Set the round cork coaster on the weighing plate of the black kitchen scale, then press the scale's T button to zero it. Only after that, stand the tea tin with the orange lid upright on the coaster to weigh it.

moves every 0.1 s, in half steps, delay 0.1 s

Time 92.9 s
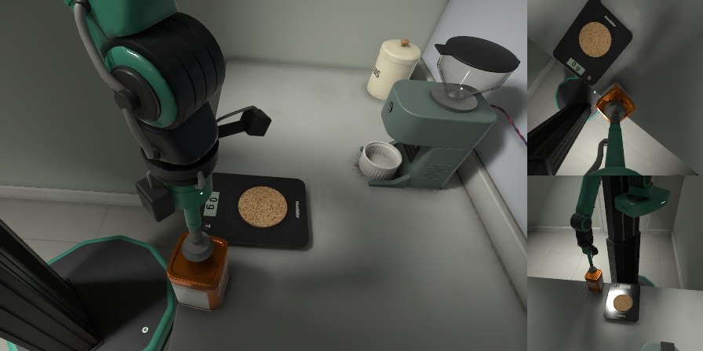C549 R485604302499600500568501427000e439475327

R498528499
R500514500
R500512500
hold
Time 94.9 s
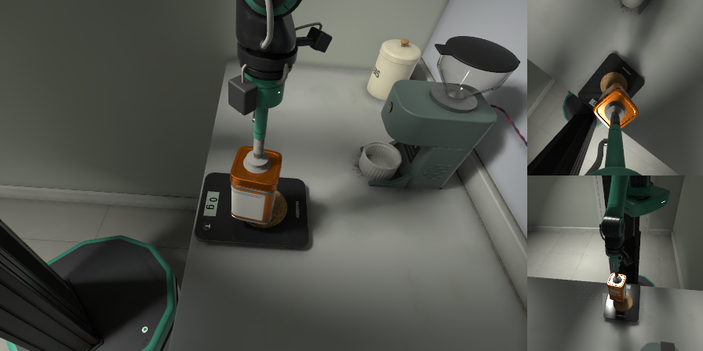C549 R506595338499600500568500427000e446476348

R512514514
hold
hold
hold
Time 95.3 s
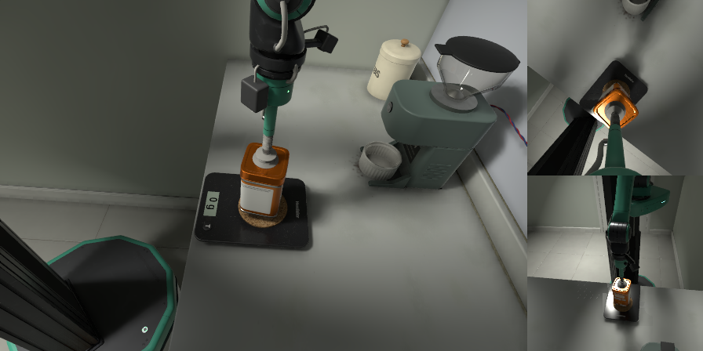C549 R508598342499600500568500427000e448479350

hold
hold
R504502499
R507502498
R507502496
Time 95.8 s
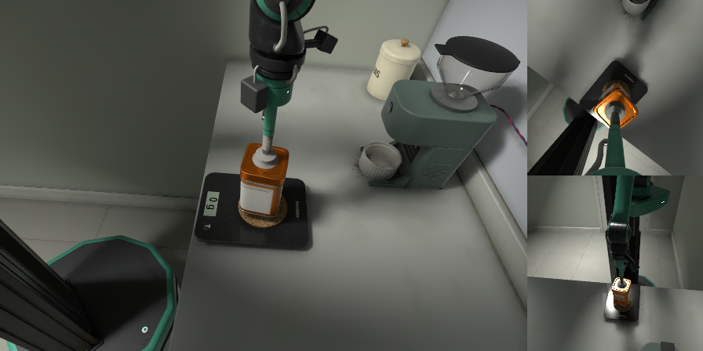C549 R508598342499600500568500427000e448479350

R505500497
hold
hold
R504502501
R507514504
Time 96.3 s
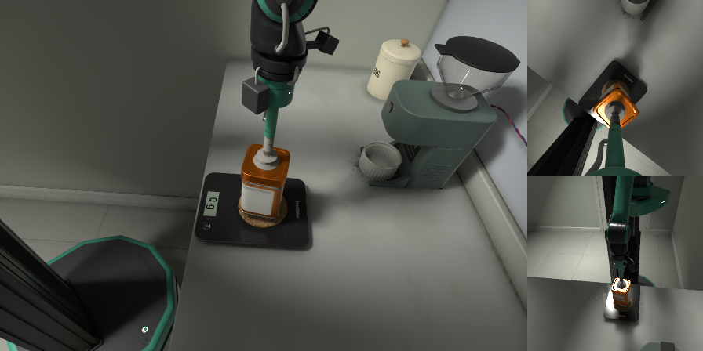C549 R509598342499600500568500427000e449480349

R509528505
R507528504
R506520502
hold
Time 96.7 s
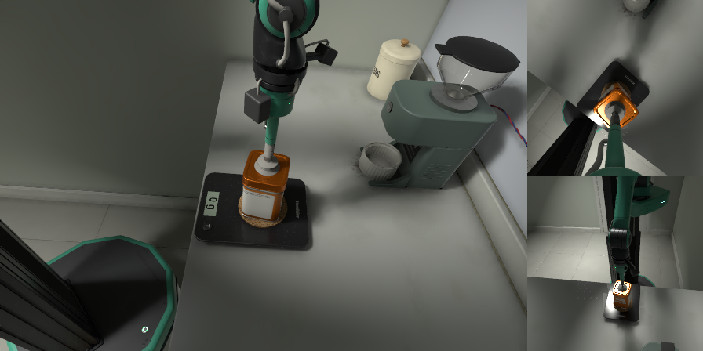C549 R509603343499600500568500427000e451483350

hold
R502508499500500500530
hold
hold
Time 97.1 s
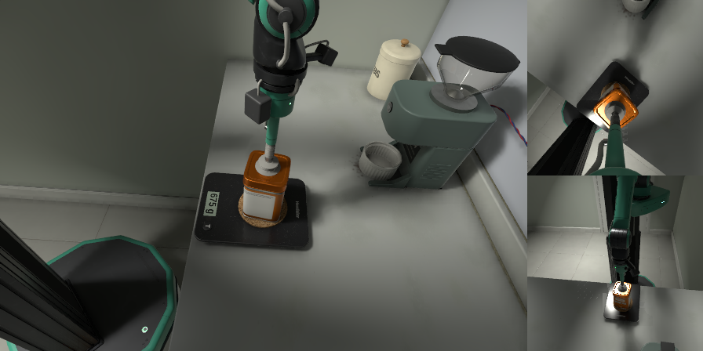C549 R510603343500600500568500427000e451483350

hold
R500500500
R496482501
R496466501
